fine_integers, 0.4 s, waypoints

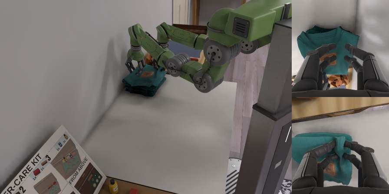R 640 101 89, 6 7 -100, -85 -52 -8, 14, tips 18 -17 144, 18 13 143, -18 13 143, -18 -12 142. L 636 290 142, 17 1 -99, 84 52 15, 20, tips 18 18 147, 18 -18 146, -18 -18 146, -18 18 147. Base. Camera -579 984 916, 70 -43 -57, -56 -83 -5
63984,10096,8897,-26660,14867,-212,1377,1810,-1663,14417,1842,1314,14307,-1842,1321,14264,-1842,-1187,14239,63584,29006,14172,14723,26080,1399,1982,1841,1800,14661,1842,-1782,14632,-1842,-1776,14636,-1842,1822,14682,0,0,0

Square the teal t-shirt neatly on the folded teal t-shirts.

64068,10140,10068,-26656,14866,-224,1082,1811,-1503,14499,1842,1255,14476,-1842,1283,14479,-1842,-1211,14459,61793,29575,14608,14438,25706,1064,1960,1841,1808,14659,1842,-1797,14612,-1842,-1608,14623,-1842,1834,14678,-13,-2,5
